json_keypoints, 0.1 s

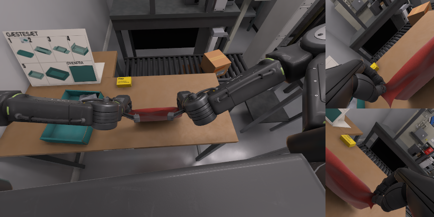R 391 -114 989, 6 0 -100, 100 1 6, 0, tips 15 35 103, 18 46 105, 7 45 105, -11 39 103, -23 41 92. L 407 100 980, 6 -1 -100, -99 12 -6, 0, tips 14 -39 102, 18 -47 105, 7 -43 104, -10 -40 102, -23 -42 92. Base. Head -7 60. Camera 120 -7 1471, 49 -6 -87, -12 -99 0
{"right": {"points": [383.5, -114.6, 1108.8, 381.1, -114.3, 988.4, 401.1, -114.1, 989.7], "thumb": [14.8, 34.9, 103.4], "index": [17.6, 46.2, 105.4], "middle": [7.2, 44.8, 105.4], "ring": [-10.7, 39.1, 102.6], "little": [-23.1, 40.8, 91.5]}, "left": {"points": [399.6, 101.6, 1099.6, 396.8, 101.3, 979.2, 416.6, 98.9, 980.5], "thumb": [14.4, -38.8, 102.1], "index": [17.6, -46.7, 105.4], "middle": [6.7, -42.8, 104.0], "ring": [-10.4, -40.4, 102.5], "little": [-23.3, -41.8, 91.8]}, "base": [0.0, 0.0, 0.000], "head": [-0.119, 1.050]}

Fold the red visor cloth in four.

{"right": {"points": [383.8, -114.4, 1135.2, 382.3, -114.3, 1014.8, 402.2, -114.0, 1016.2], "thumb": [19.1, 70.3, 80.0], "index": [16.3, 24.0, 93.8], "middle": [3.8, 32.2, 98.7], "ring": [-10.7, 39.9, 102.6], "little": [-23.0, 40.7, 91.5]}, "left": {"points": [399.4, 100.0, 1128.0, 397.9, 100.5, 1007.6, 417.7, 98.0, 1009.0], "thumb": [18.6, -69.9, 80.8], "index": [16.4, -25.0, 94.7], "middle": [4.5, -34.0, 99.2], "little": [-22.8, -42.0, 91.4]}, "base": [0.0, -0.2, 0.000]}
